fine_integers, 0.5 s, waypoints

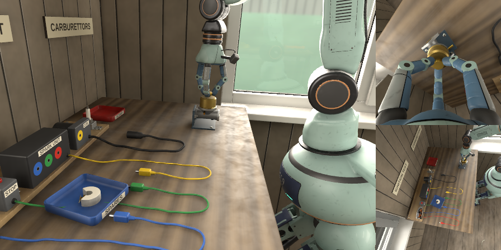R 286 -130 114, 0 0 -100, 98 19 0, 18, tips 0 -17 146, 14 9 146, -14 8 146. Base. Camera 403 728 325, -6 -93 -36, -100 5 4
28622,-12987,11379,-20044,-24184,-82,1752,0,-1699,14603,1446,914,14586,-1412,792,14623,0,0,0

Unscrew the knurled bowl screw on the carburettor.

28540,-12964,11382,-2800,-31337,-24,256,0,-544,14090,41,-80,13691,160,-21,13744,1,3,0
